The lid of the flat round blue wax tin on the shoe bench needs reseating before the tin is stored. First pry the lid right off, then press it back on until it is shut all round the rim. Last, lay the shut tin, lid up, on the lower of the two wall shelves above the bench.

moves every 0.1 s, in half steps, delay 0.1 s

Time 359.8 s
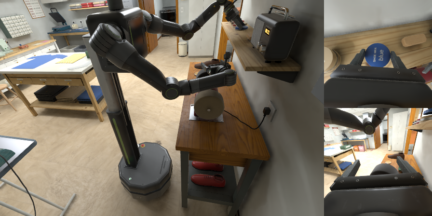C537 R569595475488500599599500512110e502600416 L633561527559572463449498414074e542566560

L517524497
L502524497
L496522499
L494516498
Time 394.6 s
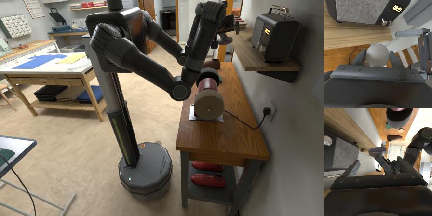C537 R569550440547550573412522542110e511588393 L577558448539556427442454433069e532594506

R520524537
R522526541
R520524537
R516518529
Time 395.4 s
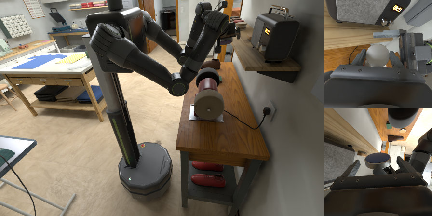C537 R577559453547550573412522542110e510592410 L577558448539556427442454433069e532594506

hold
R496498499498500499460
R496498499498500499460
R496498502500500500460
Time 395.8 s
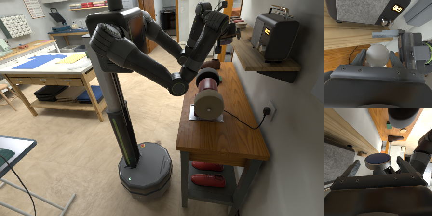C537 R577559453547550573412522542110e510592410 L577558448539556427442454433069e532594506

R496498502500500500460
R497498500500500500460
R496498499500500500460
R496498499501500498490
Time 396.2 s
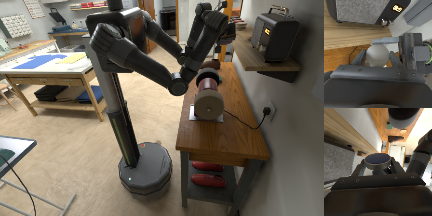C537 R577559453547550573412522542069e510592410 L577558448540556427442454433069e532594506

R496498499501500498490 L496498499
R496498499500500500490
hold
hold
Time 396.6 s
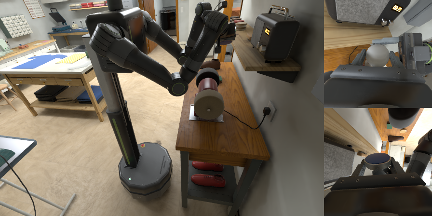C537 R577559453547550573412522542069e510592410 L577558448539556427442454433069e532594506

hold
hold
hold
L497498500500500500518
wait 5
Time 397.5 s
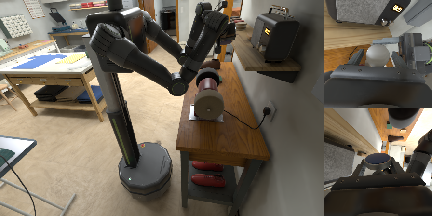C537 R577559453547550573412522542069e510592410 L577558448539556427442454433087e532594506

L492492507
L485482521
L479472539
L474468555
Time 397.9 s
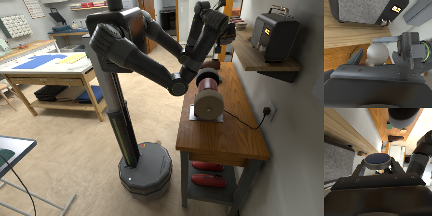C537 R577559453548550573412522542069e510592410 L575556451539556427442454433087e534593508

L478484571503500500500
L491512586506498499500
R496500502502500504500 L504536592506496499523
R496504505505502514500 L511550590506496499500
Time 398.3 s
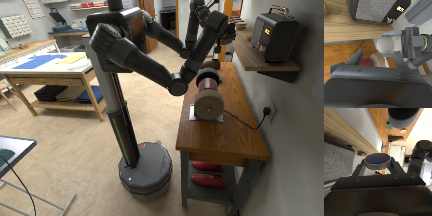C537 R577559453547550573412522542069e510592410 L573555468541558429443456431087e538590528

R492508507508504523500 L514560585507496498500
R488512509512508531500 L515566581507496498500
R486516509515510536500 L515568578507496498500
R484520508516510542500 L514568575508496496500
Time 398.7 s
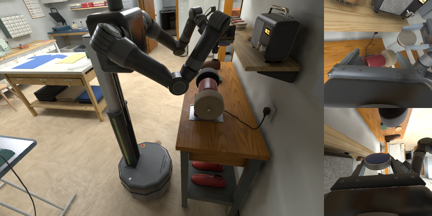C537 R576561455540553575412501547069e510591411 L576569487544560433444460427110e527593557

R483522510518512543500 L510570574508496496500
R481522509518512543500 L505574574510494497500
R480524510520512544500 L503576574510494497500
R481524509520512544500 L499576572508494496500
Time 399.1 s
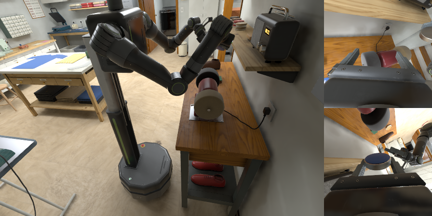C537 R573567458529554579422466552069e509592411 L579585504547564439446466423110e511593576

R480526507521512543500 L496576569508494496500
R478526509519514541500 L495576568510494497500
R478524509518514543500 L493578570510494497500
R480524510518512543500 L491580570511494496500
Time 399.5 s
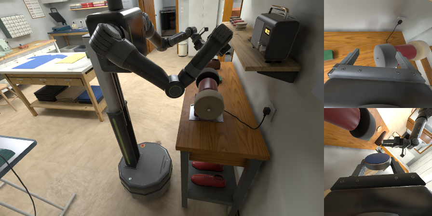C537 R569572460520551584444436552069e506596412 L578603520551566445449473419110e495591588

R481524509519512541500 L487580568511494496500
R481524509521512543500 L487578565510494497500
R483522510520512544500 L487580565510494497500
R483522510518510543500 L486580567511494496500
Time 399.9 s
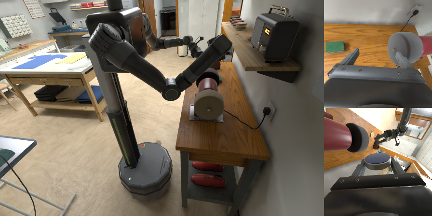C537 R565578463512543589474414545069e502600413 L576621535555568452451480415110e482591593

R484522511518510543500 L484580565512494497500
R484520511520510544500 L484580565510494497500
R487518511518510543500 L484580565510494497500
R490518510517510545500 L484580565511494496500
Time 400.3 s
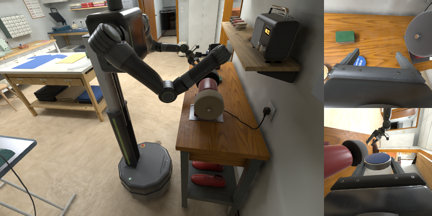C537 R562583465506534594509406533069e498604415 L573639550559570460455488412110e472593593

R492516511517508545500 L484576563511494496500
R493516512517508545500 L483574560510494497500
R495514514516506546500 L486564552508494499500
R497514515516506546500 L490554544507494498500
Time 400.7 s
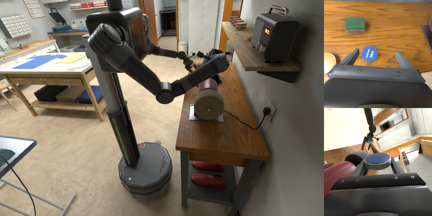C537 R561587468502523597543412520069e495606416 L570656564562572468458495409110e466597590

R499514514514506545500 L489542534507496498500
R501514516513504547500 L491530526506498499500
R501512518513502547500 L494518515503498500500
R503510520511500546500
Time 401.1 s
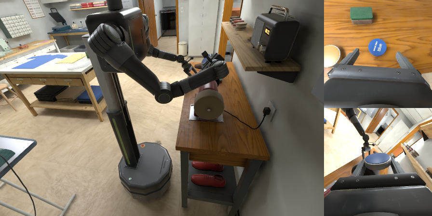C537 R562591472499513599572432510069e493607418 L569665571563572472460499408110e465599588

R506510522510500547500
R508510523507498548500 L498496499
R509510524506496546500
R511508526506496546500
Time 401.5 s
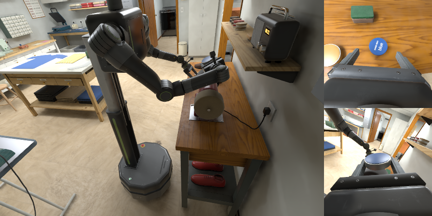C537 R564593478494506600592462508069e495606421 L569666571564572472461500408110e465600587

R508506526502496544500
R505504524502496538500
R504502518501496528500
R503502512500496520500
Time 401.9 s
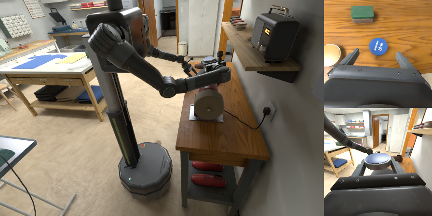C537 R567595484489501599599492511069e499602423 L569666571564572472461500408110e465600588

R500498507499498512500
R498498503
hold
R497498498500500500500
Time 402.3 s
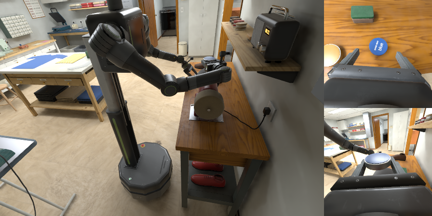C537 R567595485488501599599500512069e501600424 L569666571564572472461500408110e465600588

hold
hold
hold
R495496496 L498498496
hold
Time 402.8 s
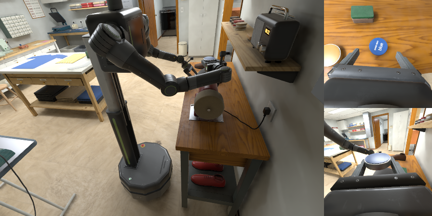C537 R567595485488501599599500512069e501600424 L569666571564572473461500408110e465600588

L498496496
hold
hold
L509510492
L521522485501500498500
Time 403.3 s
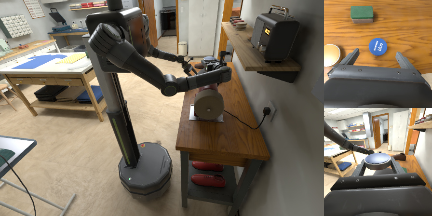C537 R567595485488501599599500512069e501600424 L569666571564572473461500408110e465600587

L530530483
L532534484
L527532483
L523528485
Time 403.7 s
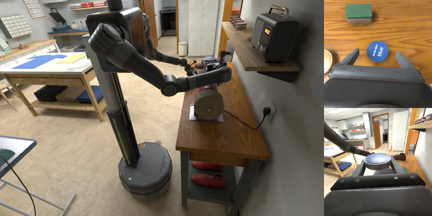C537 R567595485488501599599500512069e501600424 L576673568564572473461500408110e471606581

L517520490
L510512493
hold
hold
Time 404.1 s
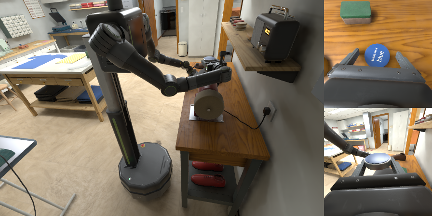C537 R567595485488501599599500512069e500600424 L580678566564572473461500408110e477609575

hold
L498498499500500500460
L498498499500500500460
L498496499500500500460
hold
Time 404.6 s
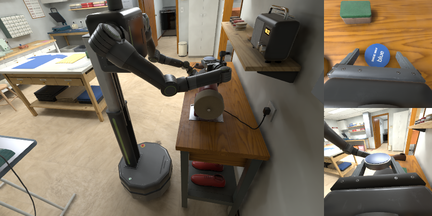C537 R567595485488501599599500512069e500600424 L580678566564572473461500408109e477609575

L497498498501500498460
L497498498501500498460
L497498498500500500490
L498498499500500500490
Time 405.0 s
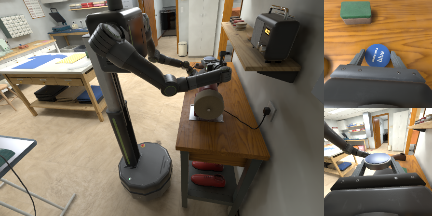C537 R567595485488501599599500512069e501600424 L580678566564572473461501408075e477609575

L498498499500500500490
hold
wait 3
L496478495500504500500
L496456489500506500500
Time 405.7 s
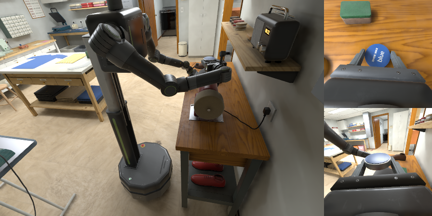C537 R567595485488501599599500512069e501600424 L580677566564572472460500408075e477609575

L495440476501512498500
L496430462500520500500
L499420447500524500500
L499416437498528499500
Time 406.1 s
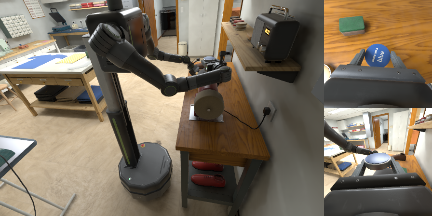C537 R567595485488501599599500512069e501600424 L580664560560572466450501413075e475605580

L498414432498528499500
L498410432500528500500
L500410433500528500500
L500410433499526502500
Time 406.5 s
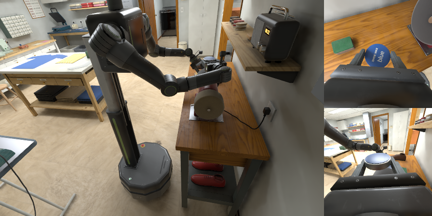C537 R567595485488501599599500512069e501600424 L580645545552572454433501426075e478601584

L499410434499526502500
L497408436500526500500
L497406440500524500500
L496406442500522500500
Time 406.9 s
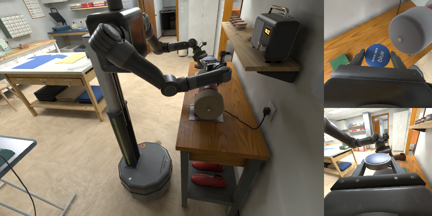C537 R567595485488501599599500512069e500600424 L580626531542572445420500440075e487597586

L494406441498520499500
L493404442498520499500
L492404444500520500500
L487406443500520500500
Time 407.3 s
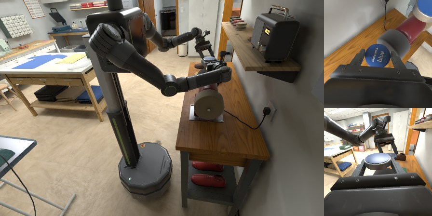C537 R567595485488501599599500512069e500600424 L580605519533572439412500453075e499592585

L484408441500520500500
L479410437498522499500
L473420428498524499500
L467434421500526500500
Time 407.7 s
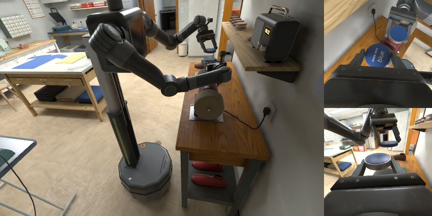C537 R567595485488501599599500512069e500600424 L577585506523572434405501468075e513588579

L463462415500526500500
L465488417500522500500
L472506427500516500500
L478514442500510500500
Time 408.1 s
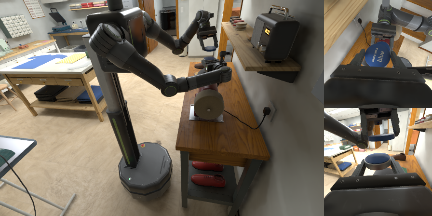C537 R567595485488501599599500512069e500600424 L570579488511572431401501485075e525592561

L486514458
L491510471500502500500
hold
L496500495
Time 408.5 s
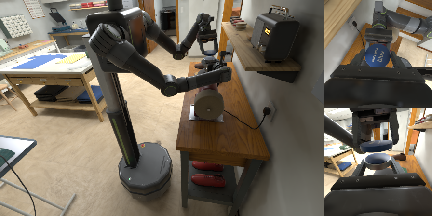C537 R567595485488501599599500512069e500600424 L568582480508572431401501488075e526598548

hold
hold
L497512498
L498528496502500501500
L497530498
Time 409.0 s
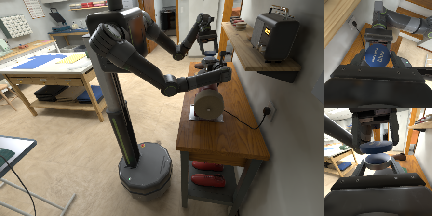C537 R567595485488501599599500512069e500600424 L568583480509572431401501488075e525599547

L498522499
L498518499
L497516498
L497514498
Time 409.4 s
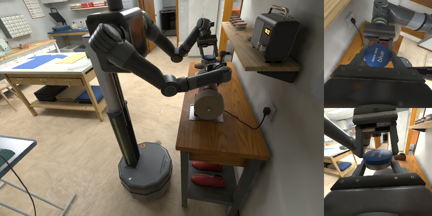C537 R567595485488501599599500512069e500600424 L568589480508572431401500489075e522602546

L496516499
L497518500
L498520499
hold
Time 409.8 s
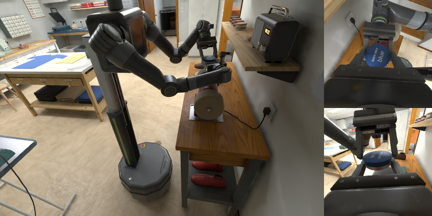C537 R567597485488502599599500512069e500601424 L568591479508571430401500489075e520604546

L498516499503498500500
L497514500
R494482501 L497512500
L497504500
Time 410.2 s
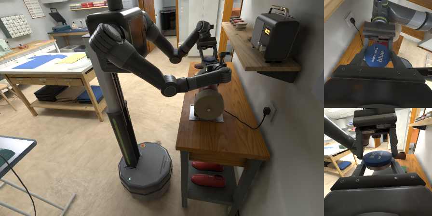C537 R567597485488502599599500512069e500601424 L568592479508571430401500489075e520604546

L498496499
L498492499
L498490499
hold
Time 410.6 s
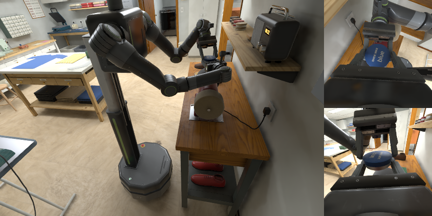C537 R567595485488501599599500512069e500600424 L568590480508572431401500488075e521603546

hold
hold
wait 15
R495502496500500500540
R495502496500500500540
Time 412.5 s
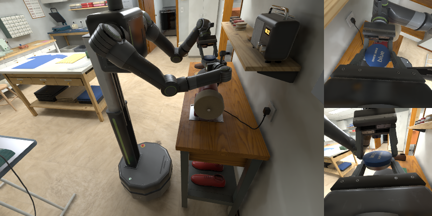C537 R567595485488500599599500512069e500600424 L568589480508572431401500488075e522603546

R495500496500500500540
R497500498500500500534
L496496499
hold
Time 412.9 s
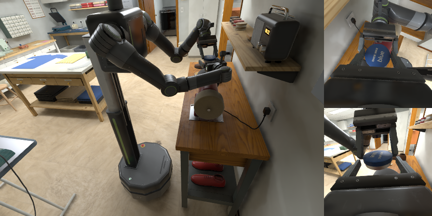C537 R567595485488500599599500512110e500600424 L568589480508572431401500488075e522603546

hold
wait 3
R497498488 L498484513
R496498475 L501470528500496500500
R499498464 L506450532500492500500
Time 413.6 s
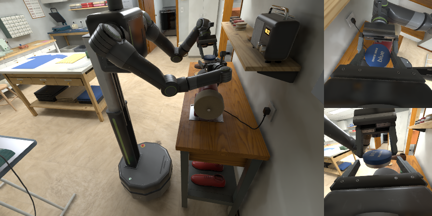C537 R567595484488500599599500512110e501600423 L568588481508572431401500488075e522601548

R501498458 L514434528499486502500
R501498458 L535424526500478500500
R500498460 L554422528500472500500
R499498467 L571432532500468500500
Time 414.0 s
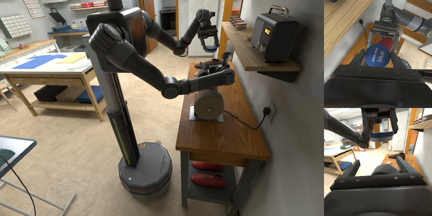C537 R568595476488501599599500512110e501601418 L573575488516572432403499477075e529590557

R498496479 L582444538500466500500
R497496490 L587456544501466498500
L588464550500466497500
L588474555500466497500
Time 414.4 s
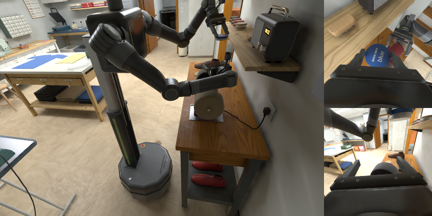C537 R569595471488500599599500512110e502600414 L591563497531572438411499454075e536578560

L589482558501466498500
L586490561501468498500
L584496565501468498500
L581502565503466500500
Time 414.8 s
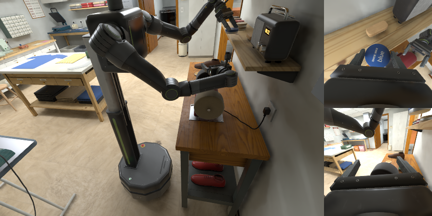C537 R569595471488501599599500512110e502601414 L611558510546572448425499433075e539571561

L578506563503466500500
L570512554501470498500
L559514541501474498500
L545516523501480498500
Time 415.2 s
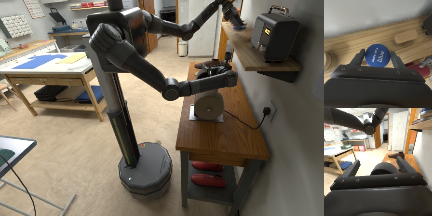C537 R569595471488501599599500512110e502601414 L629560524557572460443499418075e542566560

L532520507501488498500
L516524499501494498500
L502522497
R496498499 L496520499
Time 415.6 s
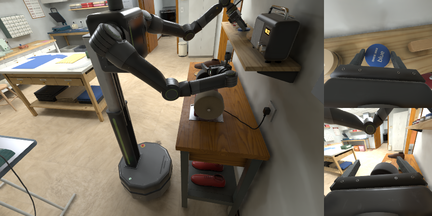C537 R569595471488500599599500512110e502601414 L637564527561572467452500412075e543566556

L496516499
R496498499 L495508496
hold
hold
